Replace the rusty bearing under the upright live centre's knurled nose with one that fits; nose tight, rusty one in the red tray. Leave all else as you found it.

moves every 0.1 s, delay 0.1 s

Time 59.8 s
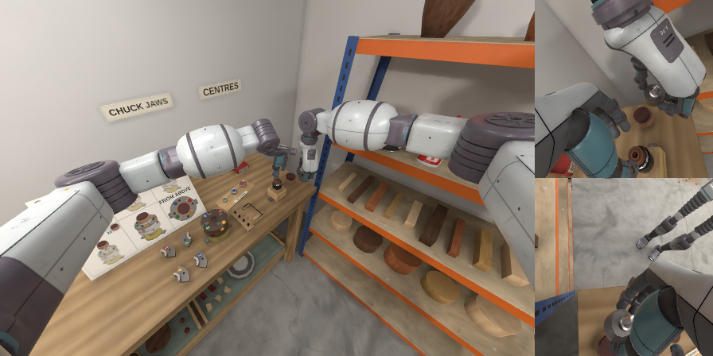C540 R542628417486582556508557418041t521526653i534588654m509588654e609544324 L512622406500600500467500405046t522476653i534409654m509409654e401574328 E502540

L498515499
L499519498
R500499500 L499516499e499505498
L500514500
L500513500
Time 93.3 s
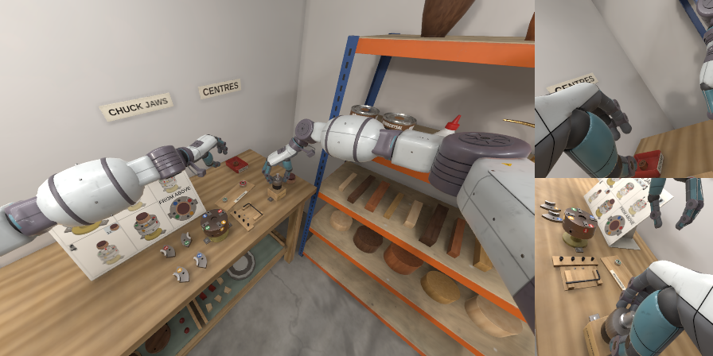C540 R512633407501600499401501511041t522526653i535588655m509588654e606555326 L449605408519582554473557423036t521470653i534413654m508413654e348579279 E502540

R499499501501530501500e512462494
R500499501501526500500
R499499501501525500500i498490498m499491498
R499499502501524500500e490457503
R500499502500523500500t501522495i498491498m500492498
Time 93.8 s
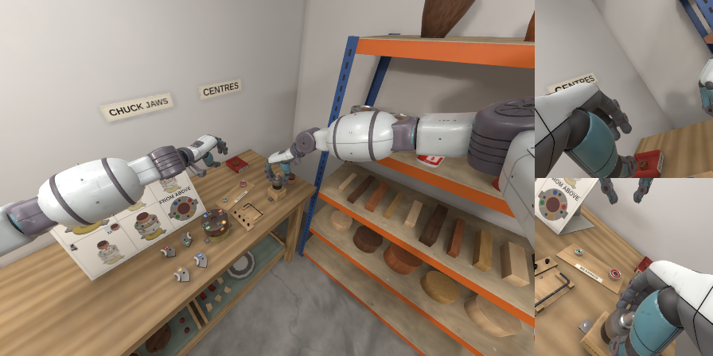C540 R512634407500600500419500559041t522526653i534588655m509588654e612538323 L449606408519582554473557423036t521470653i534413654m508413654e348579279 E502540

R500500501500522499500e486469503
R500500501500522499500t501521496e495489501
R500500501500522499500e503508500
R500500502500522500500i499492498
R500499502500526499500
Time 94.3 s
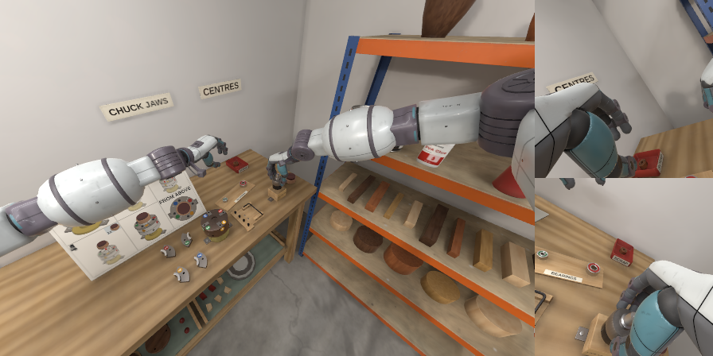C540 R512633407500600499448500585042t521526653i534588655m509588654e609527323 L449606408519582554473557422036t521470653i534413654m508413654e348579279 E502540

R500499502500533499500
R500500502501538499500
R500500501501544499500e477509512
R500500501500551499500
R499500502500556499500e453507520
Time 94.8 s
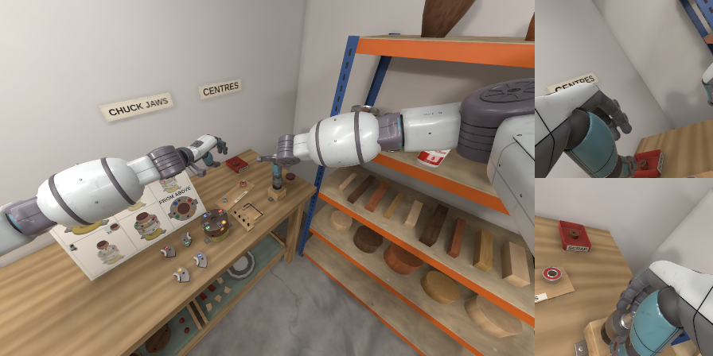C540 R512633407499600500500500600042t521525654i534588654m509588654e604532326 L449605408519582554473557423036t521470653i534413654m508413654e348579279 E502540

R499500502499557498500
R499500501499557498500e445513518
R500500501499557498500t504521496m499493498
R500500501499557498500e447520513
R500500501498557498500
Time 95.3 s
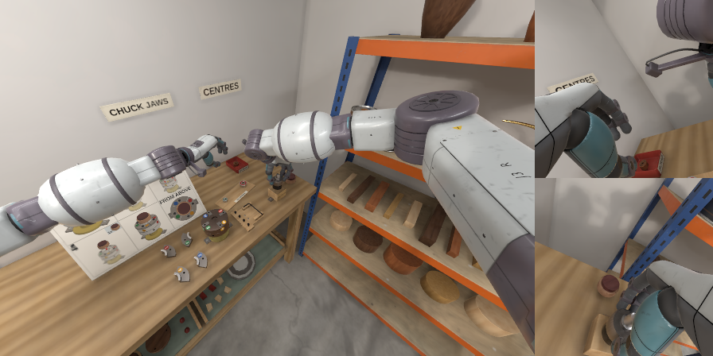C540 R512634407498600501589501546042t519525653i534587654m509588654e582539335 L449606408519582554473557423036t521470653i534413654m508413654e348579279 E502540

R499500500498542498500t506521496
hold
R500500500499504499500
hold
Rt505519496
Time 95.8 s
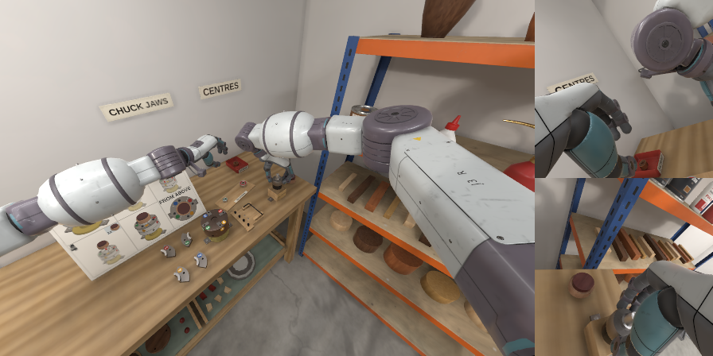C540 R512633407500600500600500500042t520526654i534588654m508589654e568547338 L449606408519582554473557423036t521470653i534413654m508413654e348579279 E502540

Rt502509498i499496499m500496499
Rt499500500i500501500m500501500
Rt499499500
Rm500501500
Rt501500500i500501500m500501500
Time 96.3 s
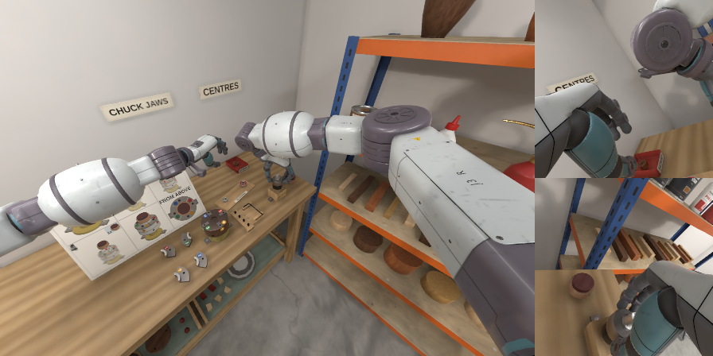C540 R512633407500600500600500500045t519524654i534589654m508590655e567547338 L449606408519582554473557423036t521470653i534413654m508413654e348579279 E502540

R500500500500500500500t501499500i500502500m500502500
Rt501497500i500504500m500504500
Rt500497500i500502500m500503500
Rt500498500m500501500
Rt501500500
R500500500500484500500t501501500e511490499
R500500500500463500500m501499500
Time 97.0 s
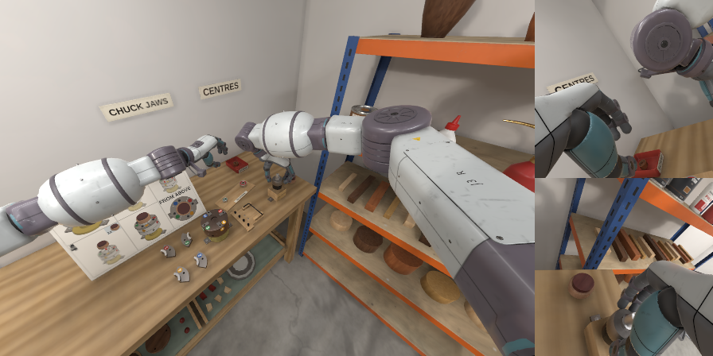C540 R512633407500600500600500500052t520521654i534593654m508594655e567547337 L449606408519582554473557423036t521470653i534413654m508413654e348579279 E502540

R501499500500448501500t501501500e542476492
R501499499500443501500
R501499499501443501500i500501500e551479486
R500500499501443501500
R500500500500443501500t500501500e552487481
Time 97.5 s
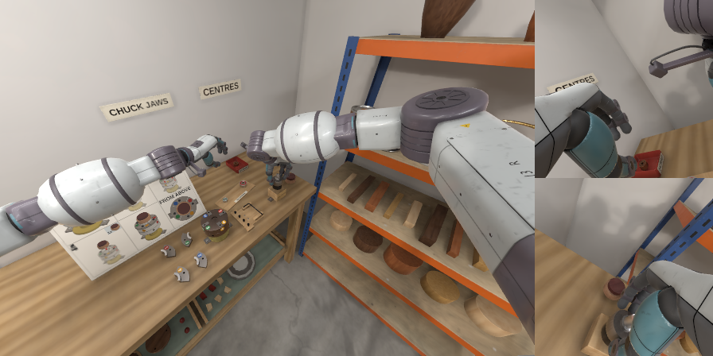C540 R512634408501600500567500574051t522522654i534593654m509593655e586537334 L449606408519582554473557423036t521470653i534413654m508413654e348579279 E502540

R501499500500443501500
R501498500500448502500e541493481
R501500500500455502500e530493485
R500500500500459502500t499502499e516485490
R500500501500466502500
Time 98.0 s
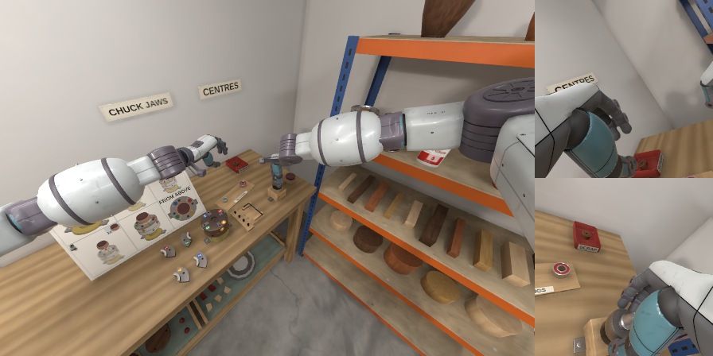C540 R512633407502600500480500598051t522522654i534593654m509593655e606531325 L449605408519582554473557423036t521470653i534413654m508413654e348579279 E502540

R499498501500473502500e503488496
R500500501499477501500t500500501
R500499501500478501500t500500501
R500501501500478501500
R501501501500477501500t500501500e515536497
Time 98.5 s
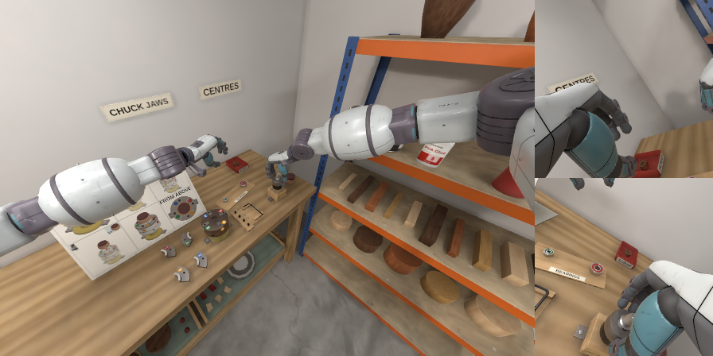C540 R512634407501600500436501576051t521522654i534594654m509593655e608527324 L449606409519582554473557423036t521470653i534413654m508413654e348579279 E502540

R501499501499476501500t500501499
R501501500499475501500
R500498501500475501500
R500500500500473501500
R499501500500468500500e486531506
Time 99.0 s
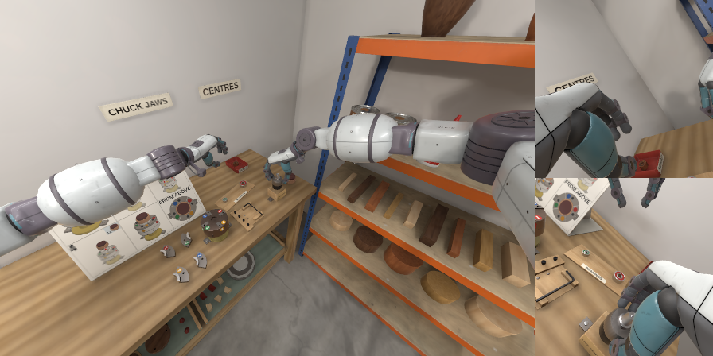C540 R512633407500600500410500543050t521523653i534594654m509593655e613545322 L449605408519582554473557423036t521470653i534413654m508413654e348579279 E502540

R499501500499463500500
R499500501499459500500e465521515
R500501500500454500500
R499501500500448500500e440510523
R499501500500445499500
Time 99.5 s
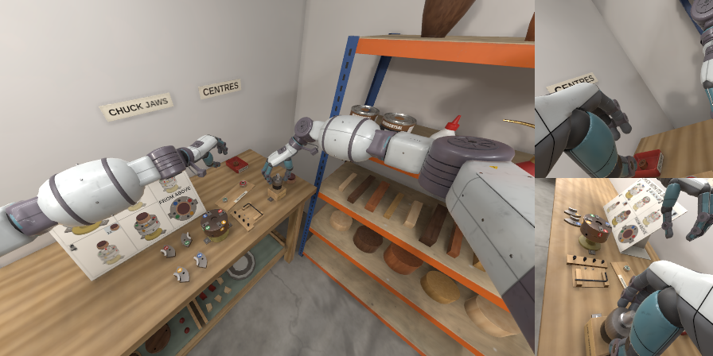C540 R512633407499600501403499478050t521523653i534594654m509593655e600558328 L449606408519582554473557423036t521470653i534413654m508413654e348579279 E502540

R498500501500444498500
R498500500500443498500e418496517
R499500499500443497500
R500498500501443497500
R500499500501450497500e449491503
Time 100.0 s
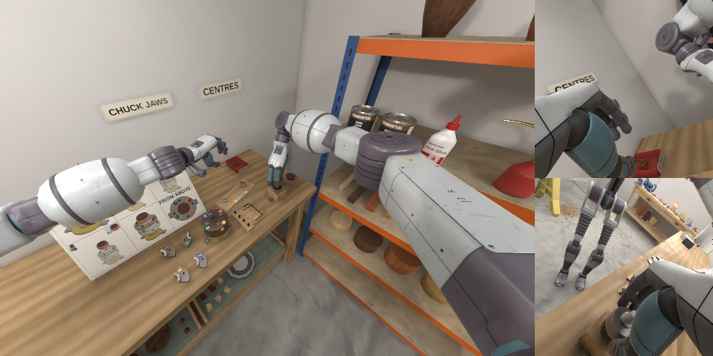C540 R512634407497600500465499406050t521523653i534594654m509593655e565559337 L449606408519582554473557423036t521470653i534413654m508413654e348579279 E502540

R500499500500470497500
R501498501500489497500
hold
hold
hold
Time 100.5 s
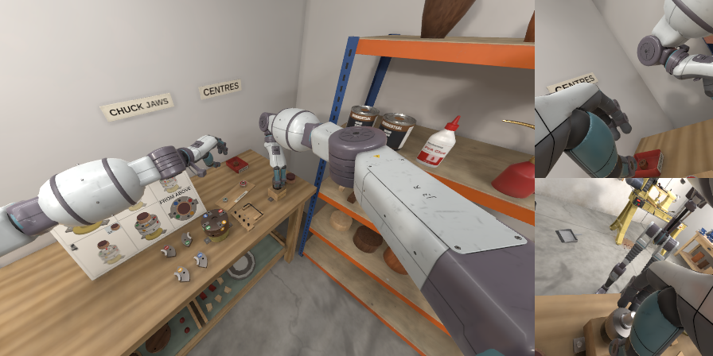C540 R512634407499600499512499401050t521523653i534594654m509593655e551558338 L449606408519582554473557423036t521470653i534413654m508413654e349579279 E502540

Rm500499500
Rt500503500i500496500m500495500
Rt500504500i500495500m500495500
Rt500504500i500495500m500498500
Rt500501500i500499500m500498499
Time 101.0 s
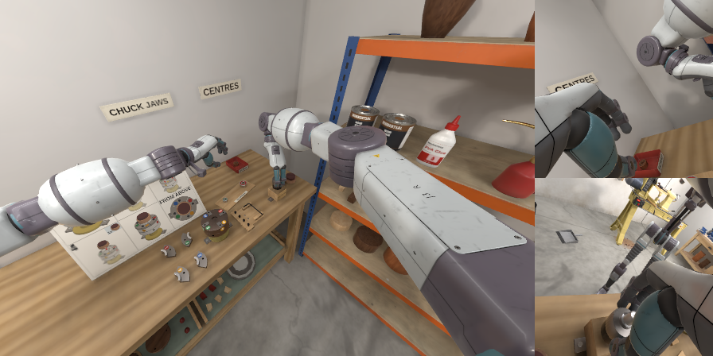C540 R512633407500600500511500401045t521525653i534590655m509590655e551558338 L449606408519582554473557423036t521470653i534413654m508413654e348579279 E502540

Rt501517497i499492499m499490497
Rt503533491i498485496m499483494
Rt504539488i498481495m499480493
R500500500t504536488i498482495
R500500500500516500500t504536489
R500500500500538500500t504533490i498483496m499481494
R501500500500552500500t503531492i498484497m499483495e553505498
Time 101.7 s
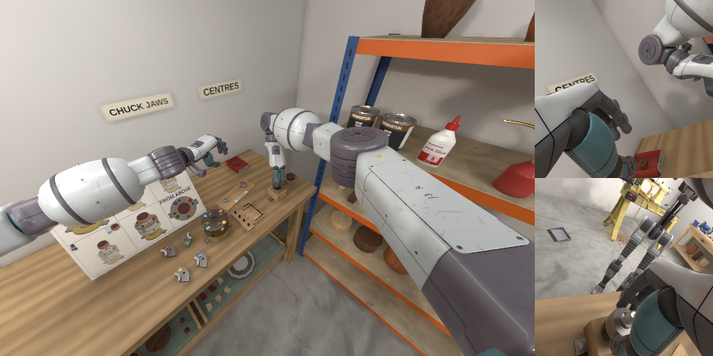C540 R512634407500600500497500400040t522528653i534589654m509589654e552558338 L449606408519582554473557423036t521470653i534413654m508413654e349579279 E502540

R501500500500556500500t501528493i498486497m500485496
R501500500500557501500t501525494i498487497m500486496e576502488
R501500501500557501500t501522495i498489498m500488497
R501500501500557501500t501520496i498490498m499489497e577498478
R501500501501556502500t501519496
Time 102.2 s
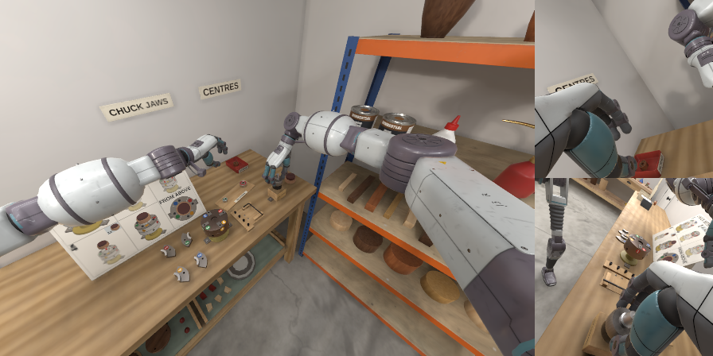C540 R512634407502600499415502447041t522527653i534589655m509589655e583560334 L449605408519582554473557423036t521470653i534413654m508413654e348579279 E502540

R501500501501551502500e561487477
R500499501501545502500e545477481
R500499501501542501500t500521495m500489497e532467486
R500500501501536501500
R500500501501529501500e510466495
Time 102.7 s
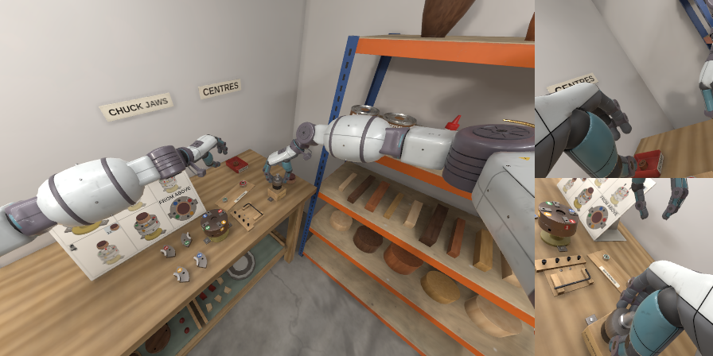C540 R512633407501600499404501528041t522526653i534589655m509588655e609550324 L449605408519582554473557423036t521470653i534413654m508413654e348579279 E502540

R500500501501525500500
R499500501501524500500
R499500501501524500500
R500500501500523500500
R500500501500522499500e489475502
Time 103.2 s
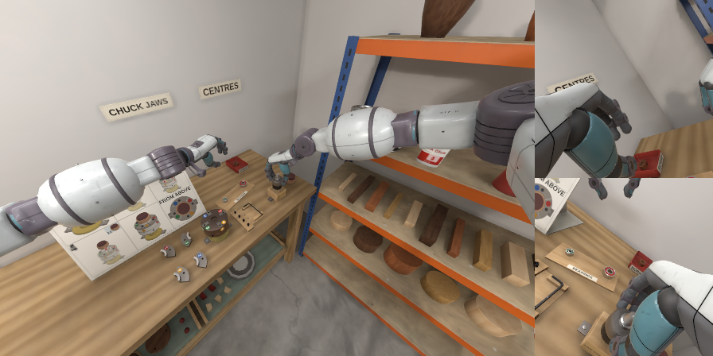C540 R512634407500600500423500564042t522526653i534588654m509588655e610532323 L449606408519582554473557423036t521470653i534413654m508413654e348579279 E502540

R500500501500521499500e498496500
R500500501501521499500e505512499
R500500502501523500500
R500500502500529500500
R500500502500535499500
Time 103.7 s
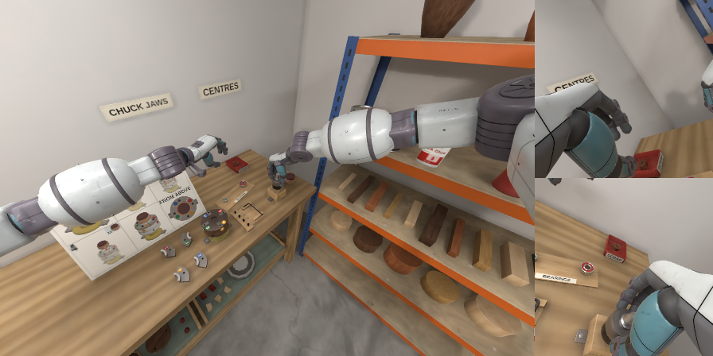C540 R512634407499600500457500590042t521526653i534588654m509588655e609529324 L449606408519582554473557423036t521470653i534413654m508413654e348579279 E502540

R500500502500539499500t501523495e483508510
R500500501500546499500
R500500501500553498500e460506518
R500500501500556498500
R499500501500557498500e447510520
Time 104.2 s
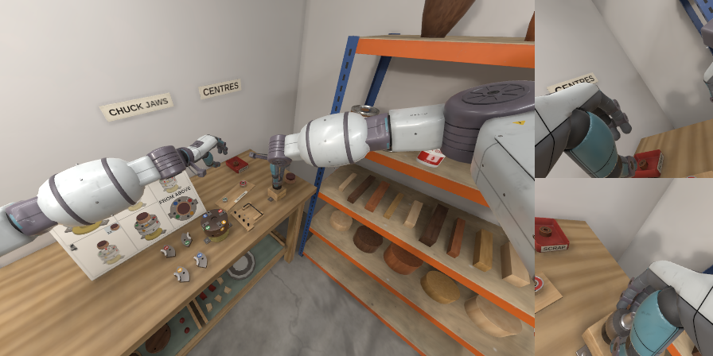C540 R512634407498600500535501594042t520525653i534587654m509588655e599534329 L449605408519582554473557423036t521470653i534413654m508413654e348579279 E502540

R500500501499557498500
R500500501499557498500e446518515
R500500501499557498500t504522495i499492498m500490497
R499500500498554498500e452522509
R499500500498535498500
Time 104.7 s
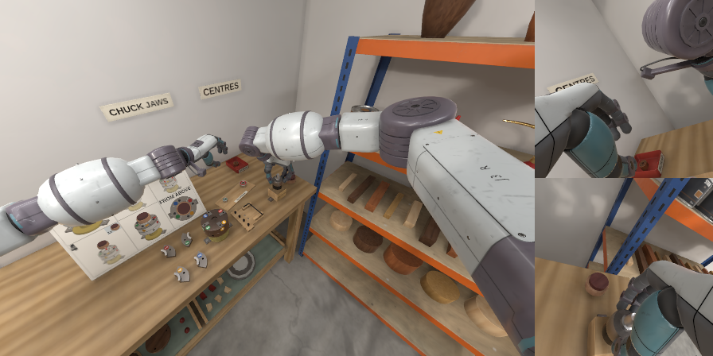C540 R512634407499600501595501531042t518525653i534587654m509588655e575542336 L449605408519582554473557423036t521470653i534413654m508413654e348579279 E502540

R500500500499514499500t506523495
hold
Rt506524495i498490498m500488497
Rt504519496i499493498m500491497
Rt500506499i500497499m500497499
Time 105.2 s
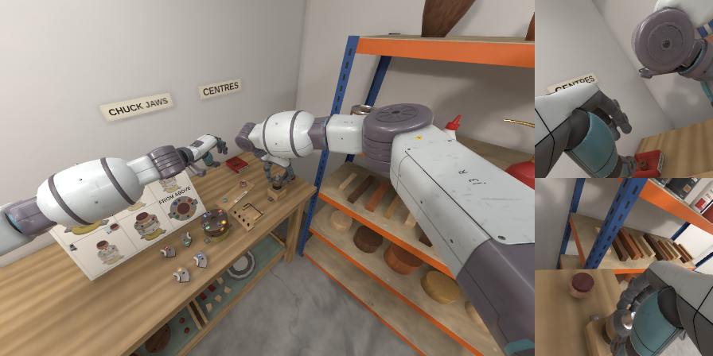C540 R512633407500600501600500500041t520526653i534588654m509588655e568546338 L449605408519582554473557423036t521470653i534413654m508413654e348579279 E502540

Rt499500500i501500500m500501500
Rt499499500i500501500
Rm500501500
Rt501500500i500501500m500501500
Rt500498500i500503500m500503500
Rt500497500m500503500
hold
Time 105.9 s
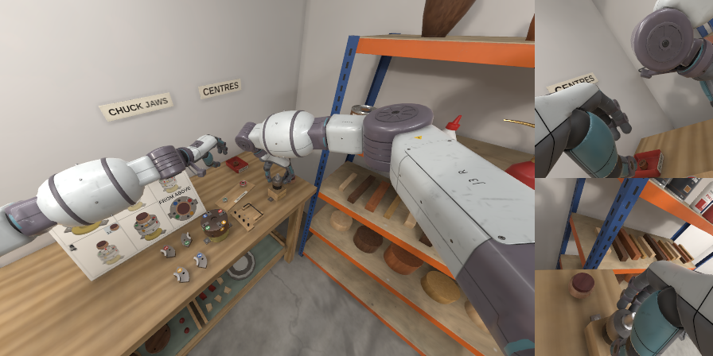C540 R512633407500600500600500500049t519522653i534591654m509593655e568546337 L449605408519582554473557423036t521470653i534413654m508413654e348579279 E502540

Rt501500500
R500500500500497500500t502501500i500501500
R500500500500478500500
R500500500500457500500e531480494
R501499500500446500500t501501500
R501497500500443501500e548476488
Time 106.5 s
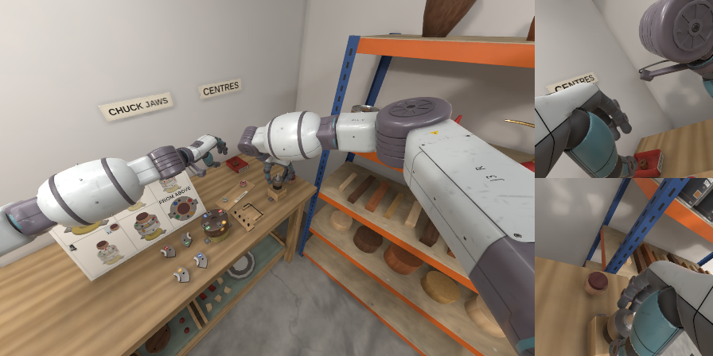C540 R512634407501600500592500538051t521522653i534593654m509593655e574543336 L449606408519582554473557423036t521470653i534413654m508413654e348579279 E502540

R501501499500443501500
R500500499501443501500e553485483
R500499500501443502500e552488480
R501499500500444502500
R502499500500449502500e538494482
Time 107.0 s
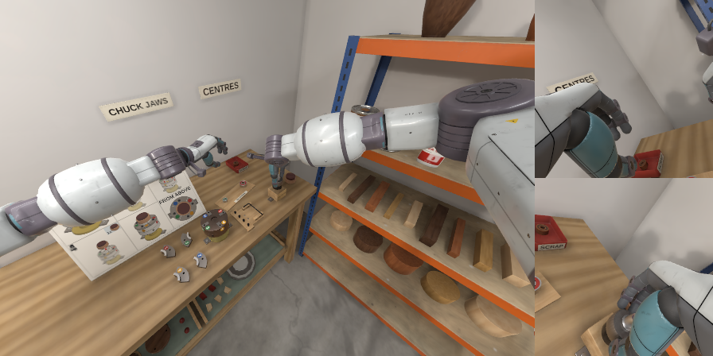C540 R512634407501600500517500598051t521522653i534593654m509594655e597534329 L449606408519582554473557423036t521470653i534413654m508413654e348579279 E502540

R501500500500456502500t500502500e525489487
R500499500500461502500e512483492
R499499500500468501500t500501500
R500498501500474501500
R500500501500477501500
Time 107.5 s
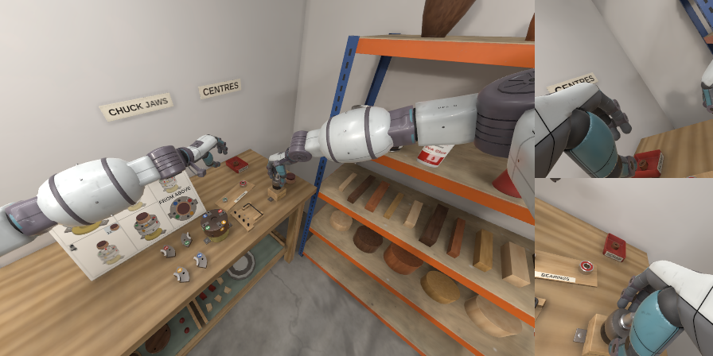C540 R512633407501600500450501586050t522523653i534593654m509594655e608528324 L449605408519582554473557423036t521470653i534413654m508413654e348579279 E502540

R501500502500478502500
R501500501500478501500t499500500
R501500501499477501500e514536496
R500500501499476501500
R501501500499475501500
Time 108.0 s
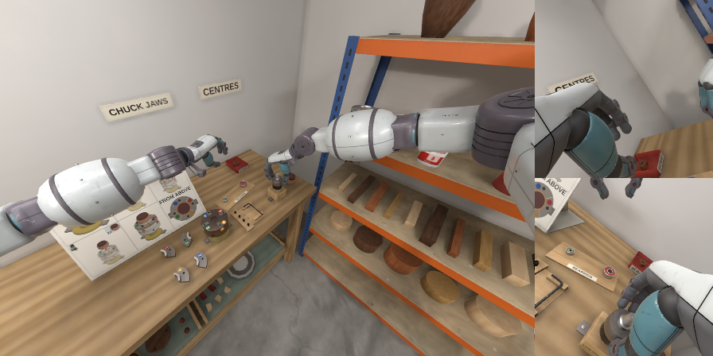C540 R512633407501600500420501560050t521522653i534593654m509594655e611534323 L449606408519582554473557423036t521470653i534413654m508413654e348579279 E502540

R500499501500475501500
R499500500500472501500
R499501500500466500500e483529507
R500501500500462500500
R500500501500457500500e463519516
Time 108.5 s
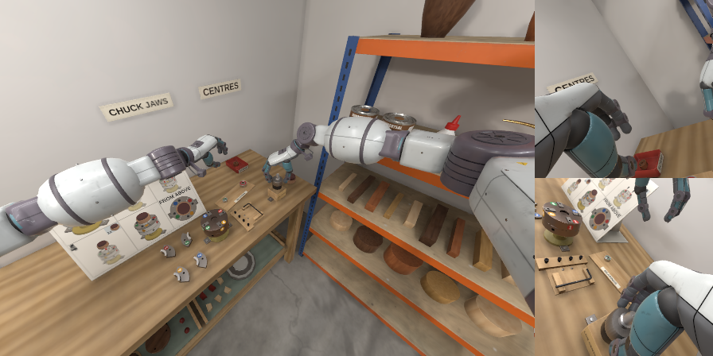C540 R512634407500600500401500512050t521522653i534593654m509594655e610553324 L449606408519582554473557423036t521470653i534413654m508413654e348579279 E502540

R500502500499452500500
R498501500500447499500e436508524
R498500500500444499500
R498499500500443498500e420497520
R499501500500443498500
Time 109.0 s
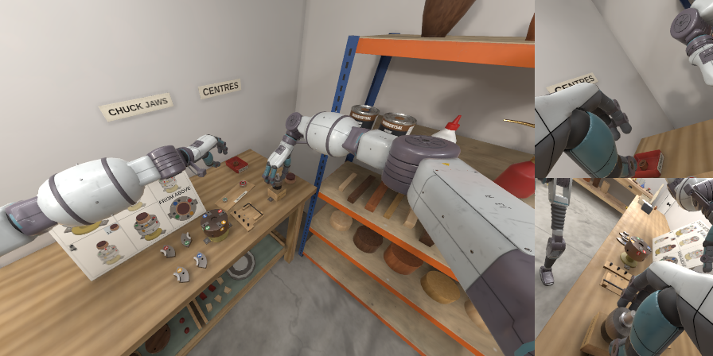C540 R512633407498600501429499430050t521522653i534593654m509594655e585560333 L449605408519582554473557423036t521470653i534413654m508413654e348579279 E502540

R499500500501443497500
R500499500501444497500e436491505
R500498500500456497500
R501497501500476497500
hold
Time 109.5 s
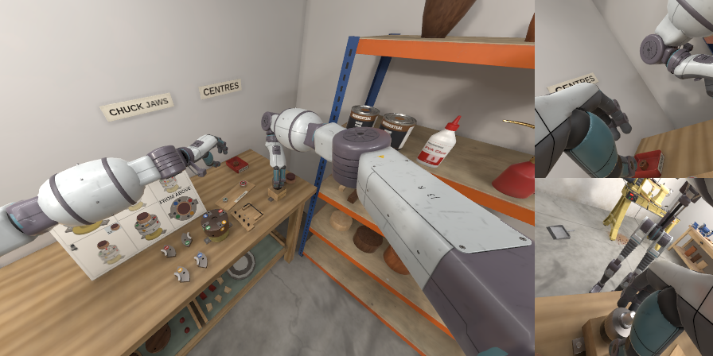C540 R512634407497600500505500400050t521522653i534593654m509594655e553558337 L449606408519582554473557423036t521470653i534413654m508413654e349579279 E502540

hold
hold
hold
R499500500t500502500i499499501m500497500
Rt500505500i499496501m500494500
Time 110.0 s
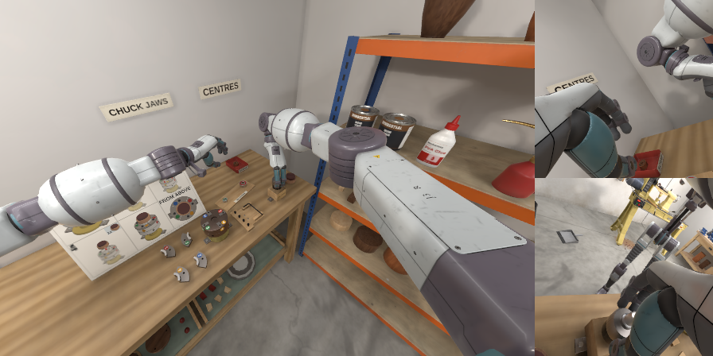C540 R512634407500600499512499401050t521522653i534593654m509593655e551558338 L449606408519582554473557423036t521470653i534413654m508413654e348579279 E502540

Rt500505500i500495500
Rt500501500i500493500m500498500
Rt501508499i500495499m500496499
Rt502524494i499488497m500488496
Rt504539488i498481495m499481493
Rt504541486i497479494m499480492
R501499500500504500500t505542486i497478494m499479492
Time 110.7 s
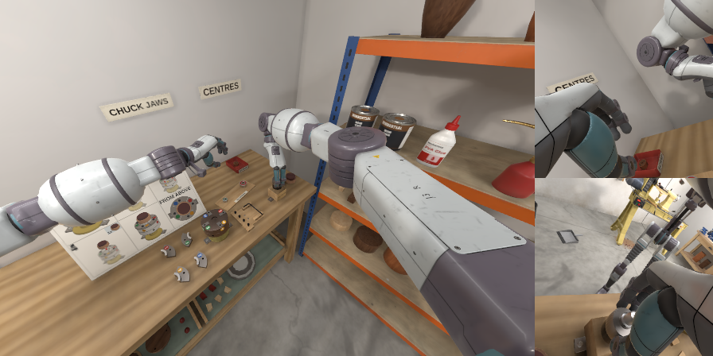C540 R512634407500600500512500401041t521527653i534589655m509588655e551558338 L449606408519582554473557423036t521470653i534413654m508413654e348579279 E502540

R501500500501522500500
R501500500501543500500t505541486e538504499
R501500500500554500500t504538487i497479494m500480493
R501500500499557501500t504537489i498480495m500481494e569503492
R501500501500557501500t504535489i498481495m499482494
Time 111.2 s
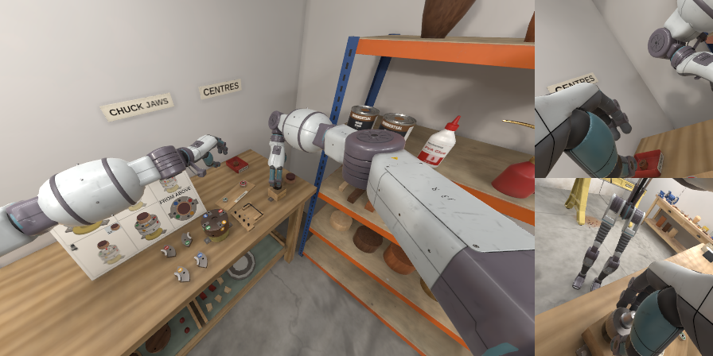C540 R512634407501600501463501407040t521528653i534588655m509588654e563560337 L449606408519582554473557423036t521470653i534413654m508413654e348579279 E502540

R501499501500557501500t504534490i497482496m499482494e580500481
R501499501501557502500t505533491i497483496m499483495
R501499501501555502500t504531491e569491476
R500499501501550502500i498483496m500484495
R500499501501545501500t503530492e541473483
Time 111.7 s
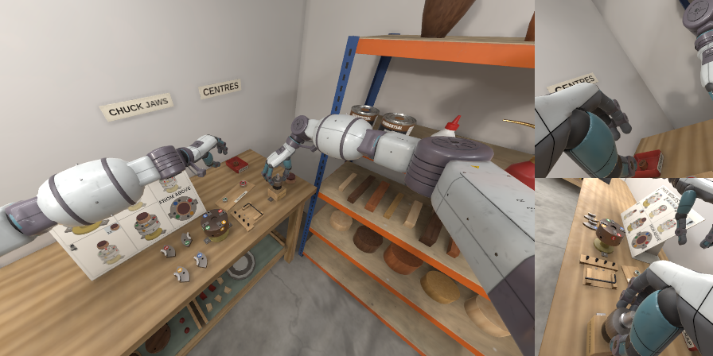C540 R512634407502600500402501480041t522527653i534589655m509588655e599558328 L449606408519582554473557423036t521470653i534413654m508413654e348579279 E502540

R500499501501540501500m499485495e529465488
R500499501501533501500i497484496
R500499501501528501500
R500499501501525500500e500463499
R499499501501524500500
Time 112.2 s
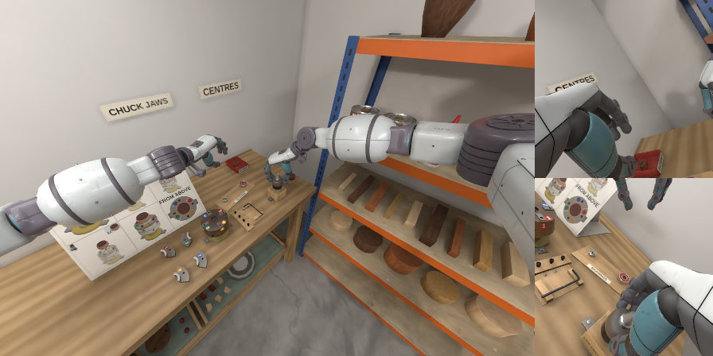C540 R512634407500600499409501540041t522526653i534588655m509587654e612543323 L449605408519582554473557423036t521470653i534413654m508413654e348579279 E502540

R499499501500523500500t502533491i498484496
R500499501500523500500e490472502
R500500501500522499500e496489501
R500499501501522499500e502504499
R500499501501522500500
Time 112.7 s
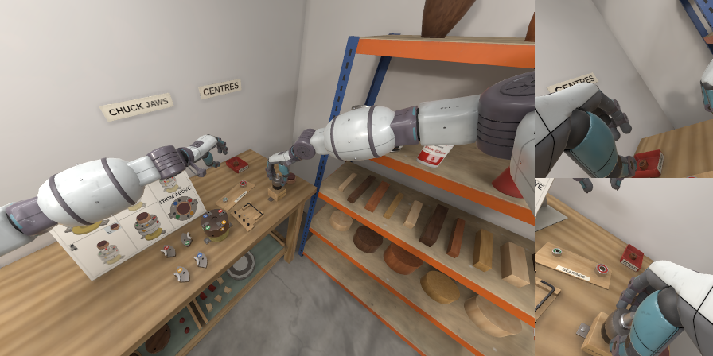C540 R513634407500600499436501577041t521526653i534588655m508587654e609528324 L449605408519582554473557423036t521470653i534413654m508413654e348579279 E502540

R500499501500524500500
R500500501500530500500
R499499502500536499500e488507508
R499499502501541499500
R499500501500548499500e468505516
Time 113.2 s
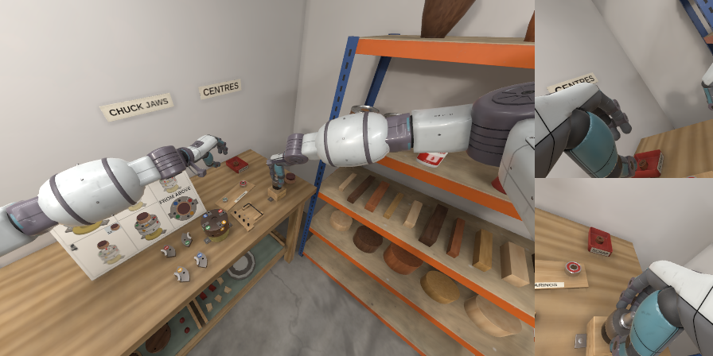C540 R512634407499600499479501598041t521526653i534587655m508587654e608533325 L449606408519582554473557423036t521470653i534413654m508413654e348579279 E502540

R500500501500554499500
R500500501500557498500e450507520
R499500501499558498500
R499500501499557498500e445515517
R500500501499557498500
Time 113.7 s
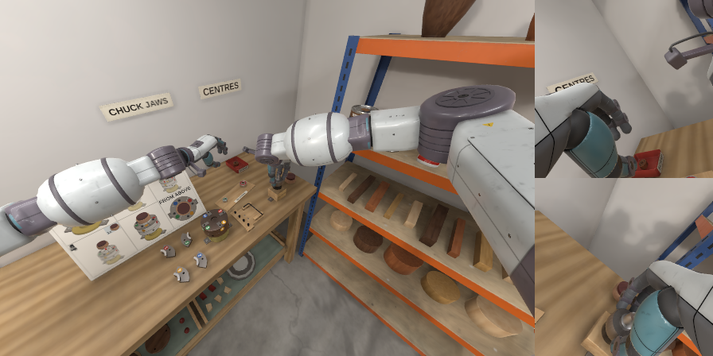C540 R512634407499600500566501575041t519526653i534587655m508587654e589537333 L449605408519582554473557423036t521470653i534413654m508413654e348579279 E502540

R500500501499557498500e449522510
R500500500499549499500t509532491
R500500499499529499500
Rt515531492i497488497
Rt519530493
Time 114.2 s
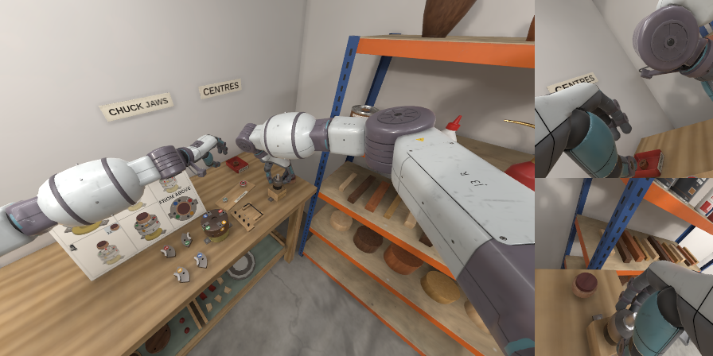C540 R513634407500600501600500504039t511527652i535585654m509589655e569547337 L449606408519582554473557423036t521470653i534413654m508413654e349579279 E502540

hold
Rt512518497i498493498m500490497
Rt501503500i500498500m500499500
Rt498500500i500499500m500501500
Rt499500500i500499500
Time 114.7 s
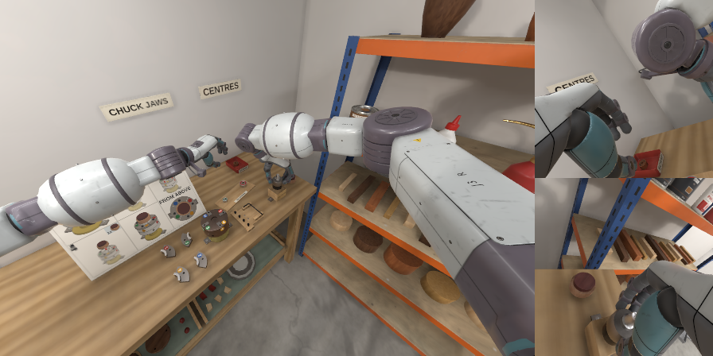C540 R512634407500600501600500502041t512526653i535587654m509589655e568547337 L449606408519582554473557423036t521470653i534413654m508413654e348579279 E502540

Rt500500499i500500499m500501500
Ri500501500m500501500
Rt500497500i500504500m500504500
Rt505493501i499509500m500507500
Rt508491501i498512500m500509500
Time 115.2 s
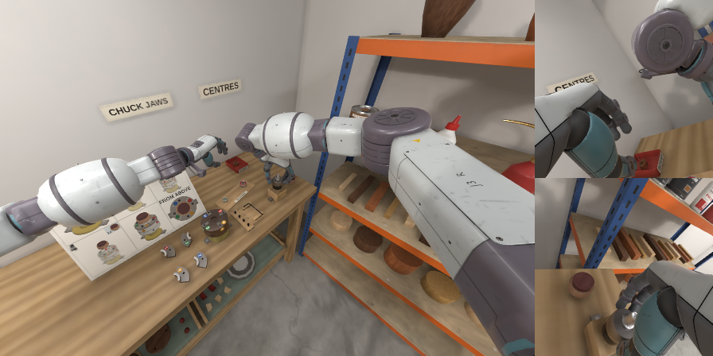C540 R512634407500600500600500500048t510523652i536590655m509593655e568548337 L449606408519582554473557423036t521470653i534413654m508413654e348579279 E502540

Rt508494501i498508500
Rt505498500i499503500m500502499
Rt503500500
R500496500500499500500t502500500m500499500
R500489500502496500500
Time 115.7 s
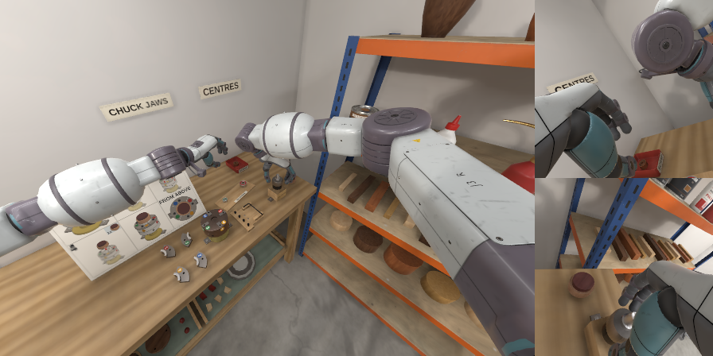C540 R512634407500600500600500500062t520517653i534599654m509600654e568548337 L449606408519582554473557423036t521470653i534413654m508413654e348579279 E502540

R500479499505492500500t501500500e513481498
R501470498508488500500e520473497
R502466495509486500500e525470495
R505467491509486500500e530472493
R507470486509485500500
